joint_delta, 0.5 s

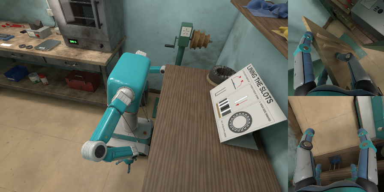R joints -28 85 -24 125 58 -57 9, 104 -469 509, -25 1 -97, 87 45 -22, 126, tips 0 -73 123, 72 0 123, 0 72 123, -72 0 123. L joints -10 34 9 125 34 -72 95, 384 417 577, 54 -5 -84, -9 -100 0, 3, tips 0 5 122, 75 0 122, 0 -12 122, -84 0 118. Torso joints 241. Base. Camera 272 -837 1605, -11 70 -71, 98 19 3

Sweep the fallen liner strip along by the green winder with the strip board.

R500499499499500500499500t500500500i500500500m500500500r500500500 L508501499496499497501497t500477482i500500500m500534471r500500500 B500500500
